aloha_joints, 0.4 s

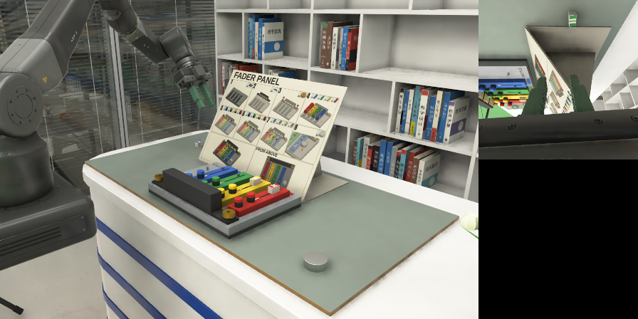R joints -31 62 56 -32 80 -55, 675 173 172, 6 -57 -82, 99 12 -1, 30. Torso joints 449. Base. Camera -120 -880 465, 62 70 -34, 75 -67 -1
[-0.546, 1.084, 0.974, -0.556, 1.401, -0.960, 0.28, 0.449, 0.000, 0.000, 0.000]

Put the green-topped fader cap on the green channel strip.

[-0.517, 1.233, 0.857, -0.571, 1.353, -0.964, 0.27, 0.449, 0.000, 0.000, 0.000]
